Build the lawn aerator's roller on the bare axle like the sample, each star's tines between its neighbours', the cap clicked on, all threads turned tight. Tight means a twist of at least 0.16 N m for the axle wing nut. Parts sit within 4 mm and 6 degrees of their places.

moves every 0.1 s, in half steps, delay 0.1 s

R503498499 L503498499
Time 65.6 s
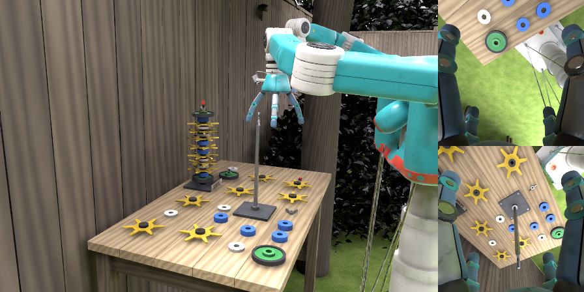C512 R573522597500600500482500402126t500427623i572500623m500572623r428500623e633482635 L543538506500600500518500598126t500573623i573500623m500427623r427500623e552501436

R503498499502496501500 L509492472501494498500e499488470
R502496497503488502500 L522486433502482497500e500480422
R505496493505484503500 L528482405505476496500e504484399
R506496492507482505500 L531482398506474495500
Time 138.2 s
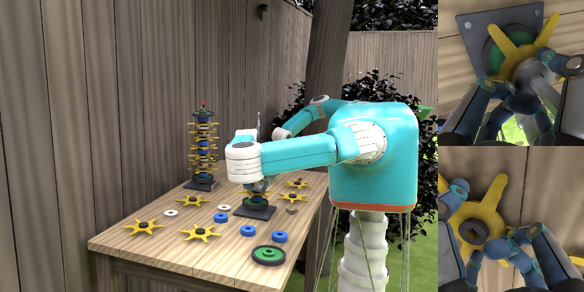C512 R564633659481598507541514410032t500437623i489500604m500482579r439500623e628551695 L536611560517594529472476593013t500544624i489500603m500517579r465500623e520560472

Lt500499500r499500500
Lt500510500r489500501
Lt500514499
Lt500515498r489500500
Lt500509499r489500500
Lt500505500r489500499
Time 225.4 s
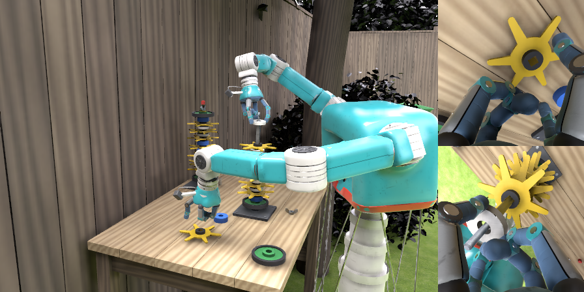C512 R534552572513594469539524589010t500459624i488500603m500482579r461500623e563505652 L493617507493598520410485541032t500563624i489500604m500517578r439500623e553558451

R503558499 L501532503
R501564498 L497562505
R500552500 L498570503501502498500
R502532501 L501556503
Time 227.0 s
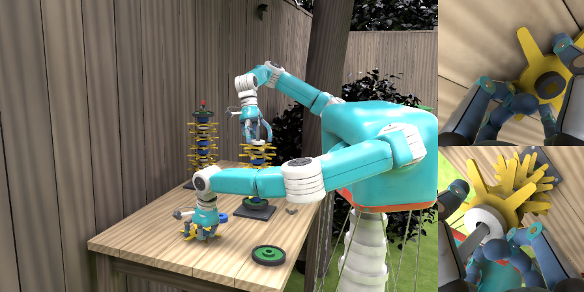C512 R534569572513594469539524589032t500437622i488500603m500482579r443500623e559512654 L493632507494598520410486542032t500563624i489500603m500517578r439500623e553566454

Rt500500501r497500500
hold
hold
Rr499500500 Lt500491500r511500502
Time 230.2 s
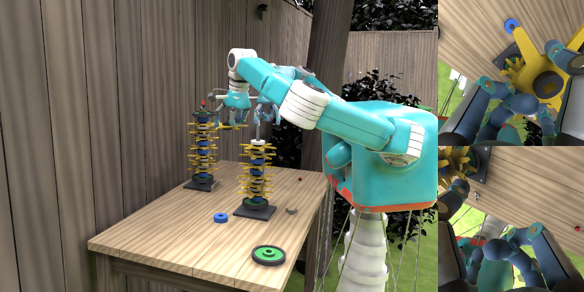C512 R552561625497596471577520560032t500437623i488500603m500482579r439500623e602517691 L516547533490598519405485528023t500554624i489500603m500517578r448500625e553522463

R544500559503524499500 L549424553500490500500
R544500559504524498500 L555434562500490500500
R543500558504524498500 L560448568502490501500
R543500558503524499500e573542511 L564462570502488501500
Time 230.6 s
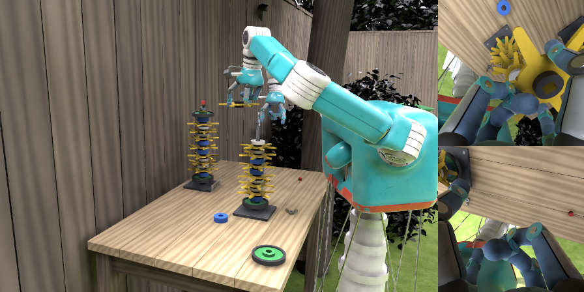C512 R562561638493596474587519545032t500437623i488500603m500482579r439500623e619524697 L527532546489598518403486521023t500554624i489500603m500517578r448500625e555512473

R544500559503524499500e569546506 L567478572500488500500
R541502557504522498500 L565490571500490500500
R525500534503514499500 L542496545502494501500
R508498510
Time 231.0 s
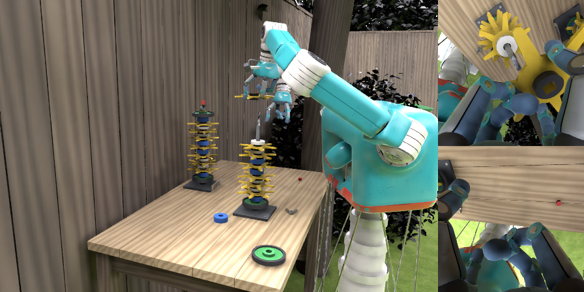C512 R570562651489597478594517529032t500437623i488500603m500482579r439500623e634533698 L541529561488598516402485513023t500554624i489500603m500517578r448500625e558505485

hold
hold
L514514490500502500500e499502480
L523532477500504500500
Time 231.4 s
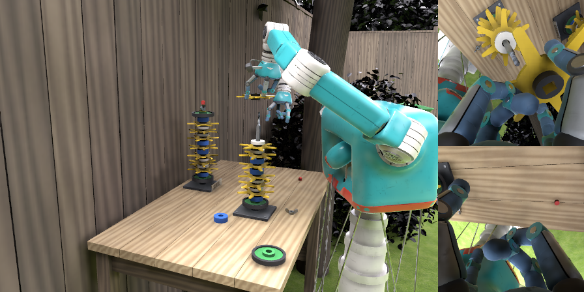C512 R570562651489597478594518529032t500437623i488500603m500482579r439500623e636534698 L541529561487598517402485513023t500554624i489500603m500517578r448500625e558505486

L516536480
L506532495
R502498501 L502530501
L502530501
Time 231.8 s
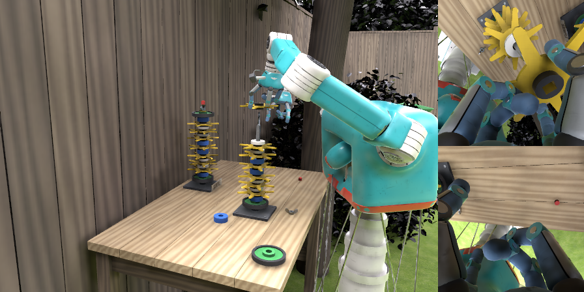C512 R570562651489597478594517529032t500437623i488500603m500482579r439500623e635534698 L544538558488598517402485514023t500554624i489500603m500517578r448500625e557507481

L501532498
L502534501
L502536501
L503540499
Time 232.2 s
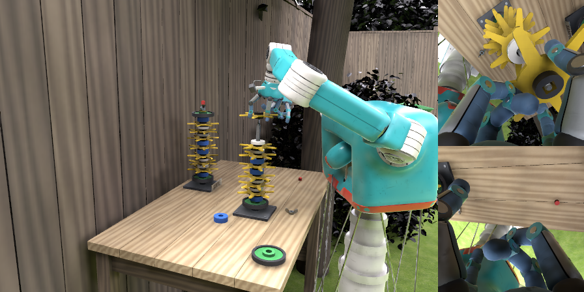C512 R571562651489597478594518529032t500437623i488500603m500482579r439500623e635534698 L544546558488598517402486514023t500554624i489500603m500517578r448500625e555511479

L501546498
L500548500
L502548501
L501548498
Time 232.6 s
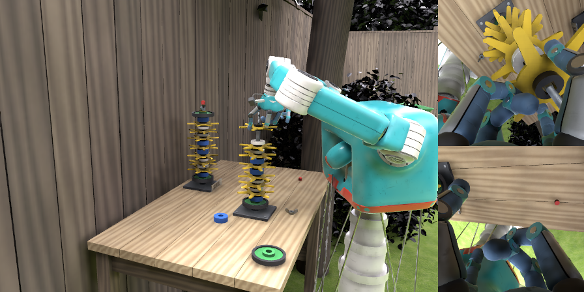C512 R571562651489597478594518529032t500437623i488500603m500482579r439500623e635534698 L544557558488598517402485515023t500554624i489500603m500517578r448500625e553516478

L501538498
L500528500
L502514501
hold
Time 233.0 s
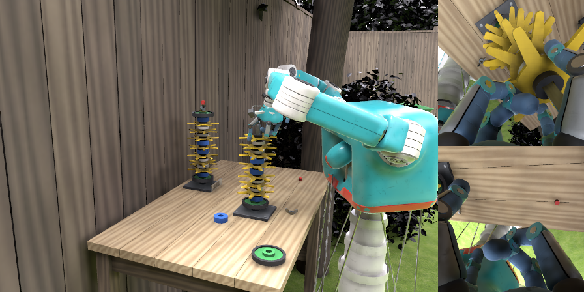C512 R571562651489597478594518529032t500437623i488500603m500482579r439500623e635534698 L544565558488598517402485515023t500554624i489500603m500517578r448500625e551521477

L501498498
hold
Lt500508500r494500500
Lt500512498i499500499r491500499
Lt500515496r489500498
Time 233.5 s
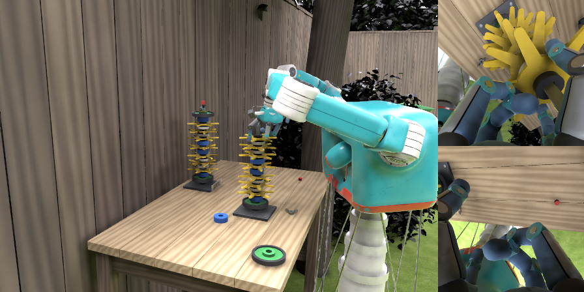C512 R571562651489597478594518529032t500437623i488500603m500482579r439500623e635534698 L544565558488598517402485515026t500557624i489500603m500517578r446500625e551521477

Lt500511497r491500498
L502498501t500504500i499500499r496500500
Lt500499502r501500501
hold
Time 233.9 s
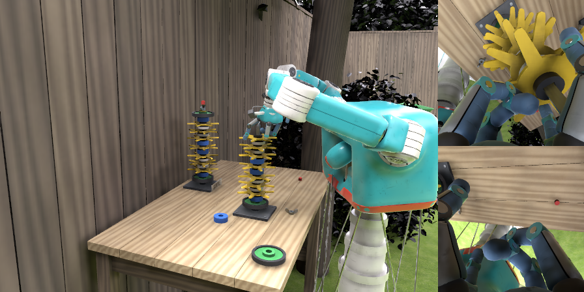C512 R571562651489597478594518529032t500437623i488500603m500482579r439500623e635534698 L544565558488598517402485514039t500570622i488500603m500517578r437500623e551521477

hold
Lt500499500
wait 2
R493454488500490500500 L504482498i500500499
R482414476497478501500 L507466493i501500500
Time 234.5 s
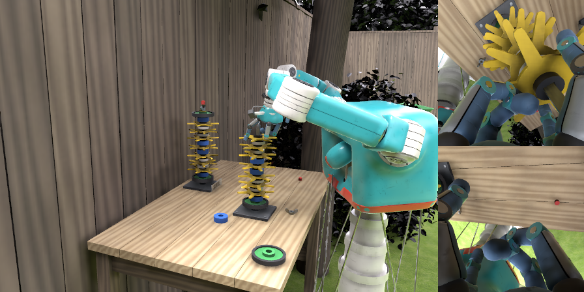C512 R571562651489597478594518529032t500437623i488500603m500482579r439500623e635534698 L544565558488598517402485514036t500567623i488500603m500517578r439500624e551521477

R474404460497474501500 L514466480t500498500i500500501
R466412450497476501500 L521474469t500497500i500500501r500500499
R460428439497478501500 L527480460
R452446428497480501500 L531482458t500498500i500500499
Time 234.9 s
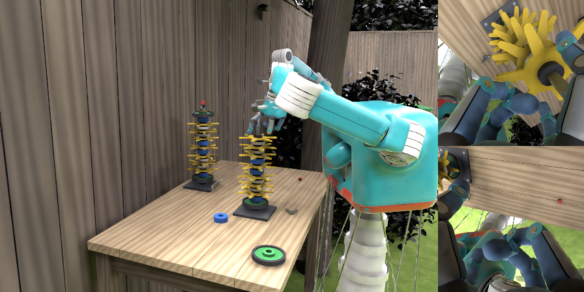C512 R565543643492596475588519544032t500437623i488500603m500482579r439500623e620524697 L546559554488598517402485514034t500565623i489500604m500517578r439500624e552518474

R446464420497484501500e418444464 L528484456500498500500
R444478416497488501500e423448457 L523488455500494500500
R443488413499490502500 L517492451498492499500
R443494413499490502500 L511494449498490499500
